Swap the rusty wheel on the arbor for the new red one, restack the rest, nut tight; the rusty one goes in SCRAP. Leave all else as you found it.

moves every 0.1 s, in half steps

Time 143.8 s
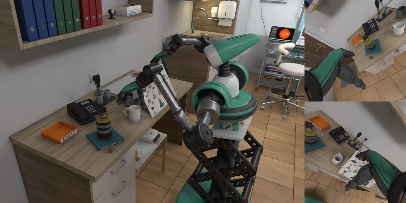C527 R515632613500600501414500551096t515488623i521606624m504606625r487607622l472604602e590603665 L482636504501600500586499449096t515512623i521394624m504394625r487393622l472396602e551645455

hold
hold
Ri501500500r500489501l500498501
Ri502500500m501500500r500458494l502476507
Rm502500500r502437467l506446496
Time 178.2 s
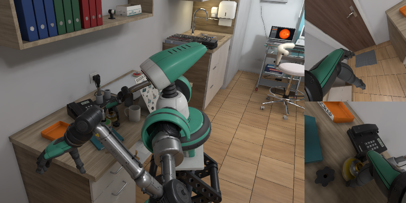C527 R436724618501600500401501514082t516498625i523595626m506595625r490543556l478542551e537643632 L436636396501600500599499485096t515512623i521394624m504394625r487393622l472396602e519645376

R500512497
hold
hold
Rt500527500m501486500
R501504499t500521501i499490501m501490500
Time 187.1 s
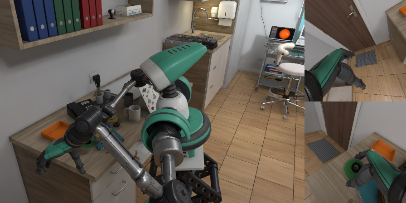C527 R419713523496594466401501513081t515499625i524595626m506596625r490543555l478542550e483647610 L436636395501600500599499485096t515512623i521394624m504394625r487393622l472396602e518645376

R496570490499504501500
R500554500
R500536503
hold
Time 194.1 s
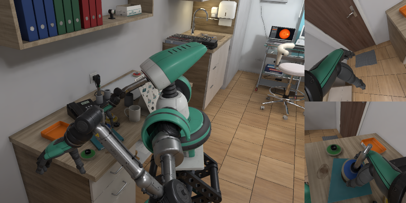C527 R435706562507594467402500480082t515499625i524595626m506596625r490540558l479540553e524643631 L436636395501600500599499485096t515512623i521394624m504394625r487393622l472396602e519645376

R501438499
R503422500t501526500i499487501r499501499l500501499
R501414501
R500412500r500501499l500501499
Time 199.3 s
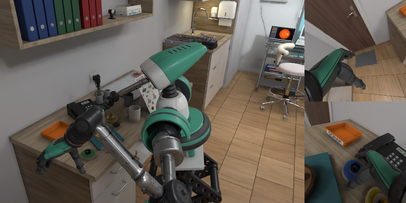C527 R415723595495594466401500515096t515488623i524605624m506608625r490540566l479539560e518646629 L436636395501600500599499485096t515512623i521394624m504394625r487393622l472396602e519645376

R508450488500496500500m500498500
R515444475500492500500
R528456450500484500500
R540476428500478500500
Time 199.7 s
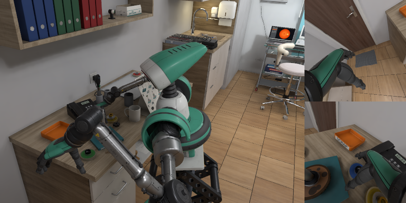C527 R420713587497594466400500507096t515488623i524605624m506607625r490540566l479539560e522644631 L437636395501600500599499485096t515512623i521394624m504394625r487393622l472396602e519645376

R548484416500474500500
R552486412501472499500
R549488414501474499500
R543492423499476499500m501499500
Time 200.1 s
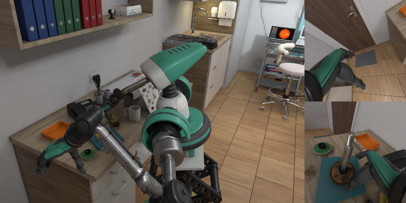C527 R431710569504594467401500487096t515488623i524605624m506607625r490540566l479539560e524644631 L437636395501600500599499485096t515512623i521394624m504394625r487393622l472396602e519645376

R531504445499482499500e492496500
R518518467499488499500
R508528485
R503532494
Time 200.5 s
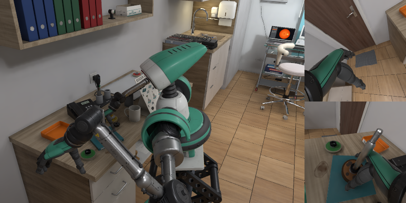C527 R435715562507594467402501480096t515488623i524605624m507606625r490540566l479539560e522644630 L437636395501600500599499485096t515512623i521394624m504394625r487393622l472396602e518645376

R501520499
hold
hold
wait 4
Rt500505501i499495501m500493500
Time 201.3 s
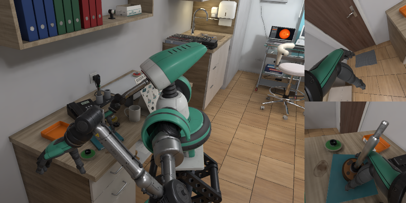C527 R435716562507594466402500480096t515488623i524605625m507606625r490540566l479539560e521645630 L437636395501600500599499485096t515512623i521394624m504394625r487393622l472396602e518645376

Rt500511501i499489501m500488500
Rt500507501i500489500m500488500
Rt500505500i500496499m500494500
Rt500506501i500499500
Rt500520502i499494502m500492501r500500498l500501498
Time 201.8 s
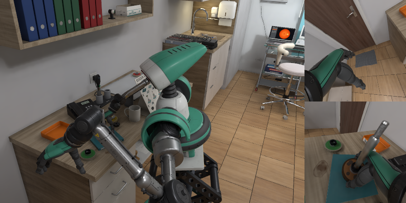C527 R435717562507594466402501480085t515496624i524596625m507597625r490540566l479539560e521645630 L436636395501600500599499485096t515512623i521394624m504394625r487393622l472396602e518645376

Rt501531501i499487502m499486500r500500497l501500497
Rt501529500m499485499r500500497l501500497
Rt501531499i499485501m500483499r500500497l501500497
Rt501532499i499484501m500482499r500500497
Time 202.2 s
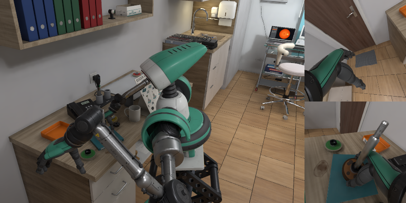C527 R435716562507594466402500480082t516499625i524595626m506597625r490540562l479539556e521645630 L437636395501600500599499485096t515512623i521394624m504394625r487393622l472396602e518645376

Rr500500497l500500498
Rt501531499m500483499r500500497l500500498
R500492500l500500498
R500474500i499485501r500501497l500501498
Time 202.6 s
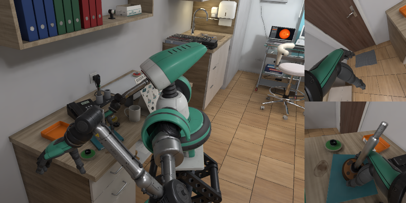C527 R435716562507594466402501480082t515499625i524595626m506597625r490540559l479540553e521645630 L436636395501600500599499485096t515512623i521394624m504394625r487393622l472396602e518645376

R500448500
R501422499
R500404500t501530499r499501499l500501499
R503398500
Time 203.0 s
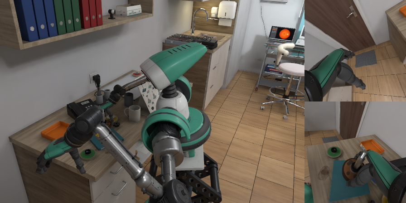C527 R435698562507594466402500480082t515499625i524595626m506597625r490541557l478541551e525642631 L437636395501600500599499485096t515512623i521394624m504394625r487393622l472396602e518645376

R503396500
R501398501r500502499
R503400500
R503400500
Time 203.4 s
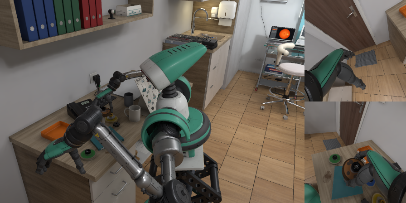C527 R435677562507594466402500481082t515500625i524595626m506597625r490543556l478541551e526639631 L436636395501600500599499485096t515512623i521394624m504394625r487393622l472396602e518645376

R503414500500498500500t501528500m500483499l500501500e492476500
R500436500
R500462500
R500484500
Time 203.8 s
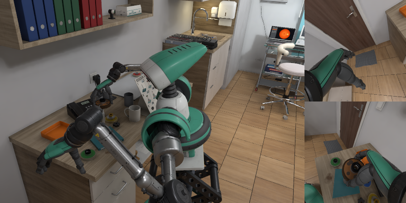C527 R435665562507594467402500480082t515499625i524595626m506596625r490543556l478542551e525635631 L436636395501600500599499485096t515512623i521394624m504394625r487393622l472396602e519645376

Rt501530499i498486501
hold
hold
R482498501500502500500
R460498504500506500500
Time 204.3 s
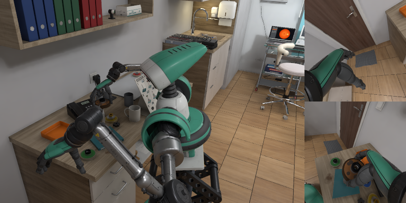C527 R433665562507594466402500480082t515499625i523595626m506596625r490543556l478542551e524635631 L437636395501600500599499485096t515512623i521394624m504394625r487393622l472396602e519645376

R436502507500508500500t501528500m501485499
R417510511499510501500
R409524513499516501500t501527500i499487501
R409538513501524501500t501528500
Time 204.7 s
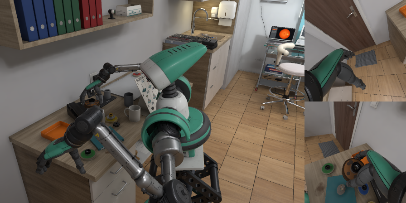C527 R417668564504594465401501488082t515499625i523595626m507596625r490543556l478542551e512634628 L436636395501600500599499485096t515512623i521394624m504394625r487393622l472396602e519645376

R413550512501528501500
R417558511501528501500e446504476
R419566512500528500500e446506474
R417566511500528503500e441510468
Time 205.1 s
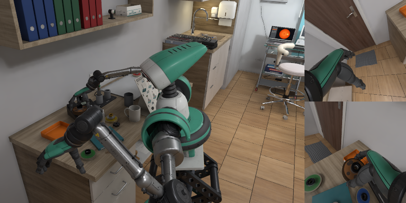C527 R398681567498594466400501509082t515499625i523595626m507596625r490543556l478542551e499635622 L437636395501600500599499485096t515512623i521394624m504394625r487393622l472396602e519645376

R417568511500528503500
R417564511500528503500
R419566512501528501500
R419564512501528501500t503528500i498486501
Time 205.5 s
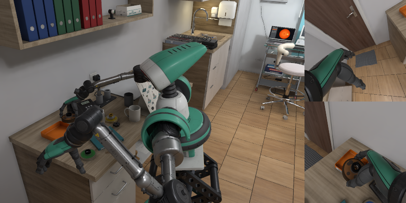C527 R380697569491594467404501528082t515499625i523595626m507596625r490543556l478542551e485640613 L436636396501600500599499485096t515512623i521394624m504394625r487393622l472396602e519645376

R422562509501528501500
R427558510501526501500
R443546509501520501500
R462528505501514501500
